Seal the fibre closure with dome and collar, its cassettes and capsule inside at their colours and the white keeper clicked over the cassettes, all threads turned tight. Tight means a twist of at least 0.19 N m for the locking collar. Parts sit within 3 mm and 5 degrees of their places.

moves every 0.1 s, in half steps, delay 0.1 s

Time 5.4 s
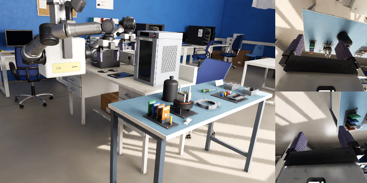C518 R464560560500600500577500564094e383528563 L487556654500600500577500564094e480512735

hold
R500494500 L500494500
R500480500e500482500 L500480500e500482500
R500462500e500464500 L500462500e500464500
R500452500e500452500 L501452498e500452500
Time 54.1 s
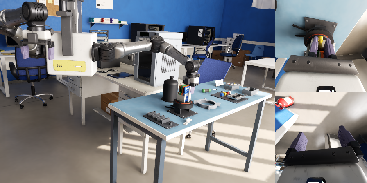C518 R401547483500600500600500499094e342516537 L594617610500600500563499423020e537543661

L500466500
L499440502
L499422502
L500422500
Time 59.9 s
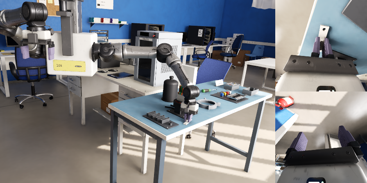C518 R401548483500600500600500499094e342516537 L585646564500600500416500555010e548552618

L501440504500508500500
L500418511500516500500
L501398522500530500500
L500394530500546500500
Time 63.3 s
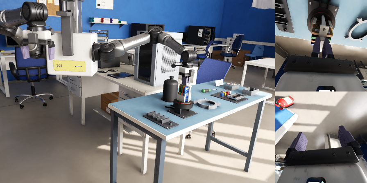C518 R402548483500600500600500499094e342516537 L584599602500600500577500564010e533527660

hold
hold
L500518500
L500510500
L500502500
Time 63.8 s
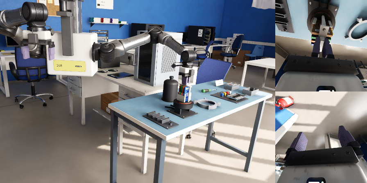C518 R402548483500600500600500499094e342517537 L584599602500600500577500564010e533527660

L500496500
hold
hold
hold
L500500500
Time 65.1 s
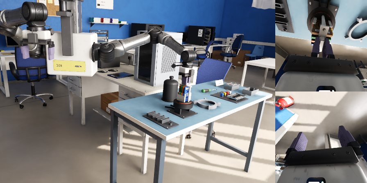C518 R401547483500600500600500499094e342516537 L584599602500600500577500564021e533527660

hold
L500498500
L500486500
L500470500
L500452500
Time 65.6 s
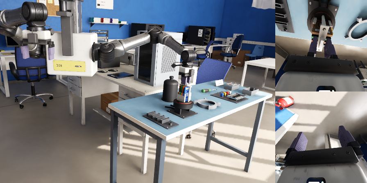C518 R401547483500600500600500499094e342516537 L584597602500600500577500564023e533526660

L500436500
L500442500
L500458500
L500480500
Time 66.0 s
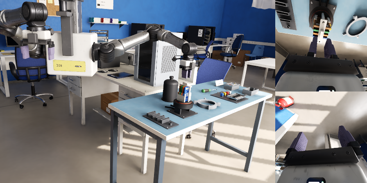C518 R401548483500600500600500499094e342516537 L584586602500600500577500564023e531522661

hold
hold
hold
B495495507
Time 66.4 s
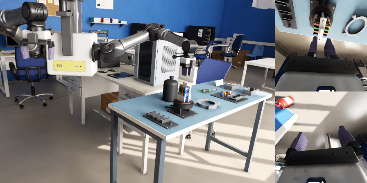C518 R401547483500600500600500499094e342516537 L584584602500600500577500564023e531522661

B484486522
B471476538
B462470549
B460470550
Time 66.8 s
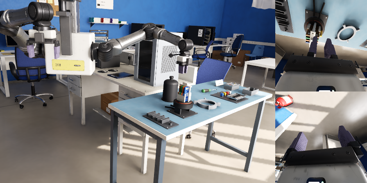C518 R408548497500600500600500510094e343516542 L576585635500600500569500572023e519522684

B465475543
B478485527
hold
hold
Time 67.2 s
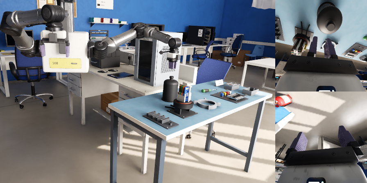C518 R411548507500600500599500517094e343516548 L569585656500600500564500577023e506522705

hold
hold
hold
hold
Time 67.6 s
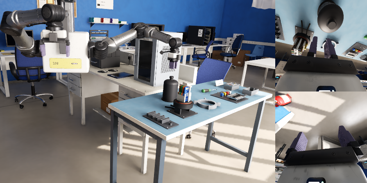C518 R411548505500600500599500516094e343516548 L570585654500600500565500576023e507522704

hold
L500502506500504500536
L501504515500508500500
L502512530500514500500
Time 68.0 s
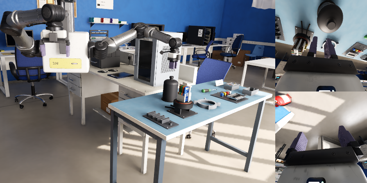C518 R411548505500600500599500516094e343516548 L570585656500600500567500575023e507523704

L505520540500520500500
L505528540500520500500
L503534533500518500500
L503536522
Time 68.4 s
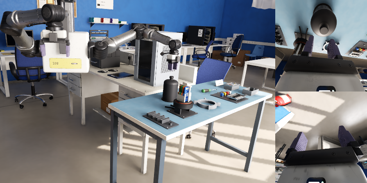C518 R411547505500600500599500516094e343516548 L571591664500600500577500564056e505525708

L502536513500504500500
L501528504
L500520500
L500512500
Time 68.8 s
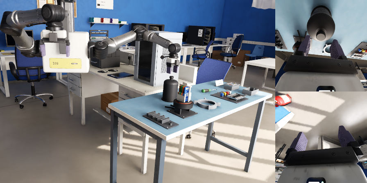C518 R411547505500600500599500516094e343516548 L571596665500600500577500564059e506528708

hold
hold
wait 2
L500510500
L500524500501502498500
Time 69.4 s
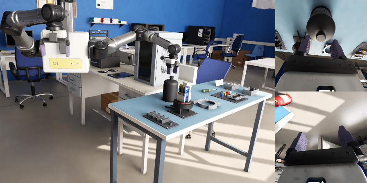C518 R411547505500600500599500516094e343516548 L571598665500600500577500564059e506528708

L498540499
L498548499500500500460
L500542500500500500460
L500530500500500500460
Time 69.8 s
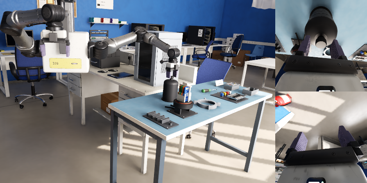C518 R411548505500600500599500516094e343516548 L571606665500600500578500563059e508531708

L500514500
hold
L500500500500500500460
L500498500500500500460
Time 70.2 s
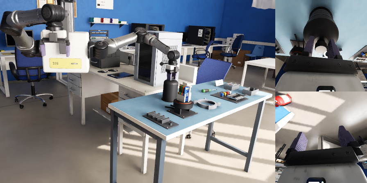C518 R411547505500600500599500516094e343516548 L571608665500600500578500563031e508531707

hold
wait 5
L503498499
hold
hold
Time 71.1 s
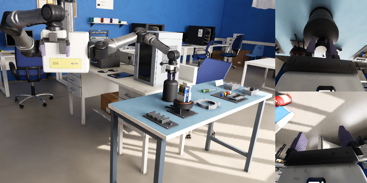C518 R411547505500600500599500516094e343516548 L571608665500600500578500563031e508532707

hold
L500484500
L500468500
L502440494
